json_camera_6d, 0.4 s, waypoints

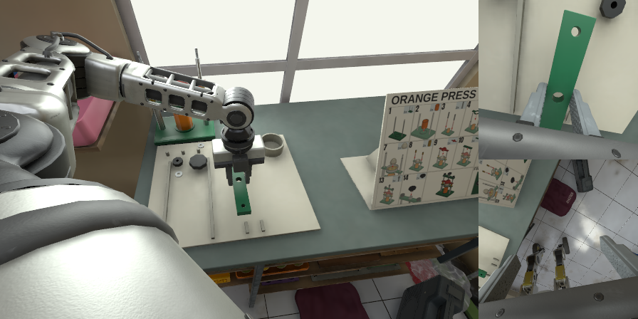R 466 -8 187, 0 67 74, 75 49 -44, 110. L -2 50 563, 1 69 72, 99 -11 9, 32. Base. Head 41 48. Camera 540, 0 -67 -74
{"right": {"position": [0.466, -0.008, 0.187], "rotation": [0.661, -0.559, 0.501, 0.751, 0.493, -0.441], "gripper": 0.110}, "left": {"position": [-0.002, 0.050, 0.563], "rotation": [-0.138, -0.713, 0.687, 0.990, -0.106, 0.090], "gripper": 0.032}, "base": [0.000, 0.000, 0.000], "head": [0.722, 0.837]}

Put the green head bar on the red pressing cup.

{"right": {"position": [0.466, -0.008, 0.186], "rotation": [0.661, -0.559, 0.501, 0.751, 0.493, -0.440], "gripper": 0.110}, "left": {"position": [0.001, -0.094, 0.505], "rotation": [-0.493, -0.630, 0.600, 0.870, -0.365, 0.331], "gripper": 0.022}, "base": [0.000, 0.000, -0.001], "head": [0.721, 0.837]}
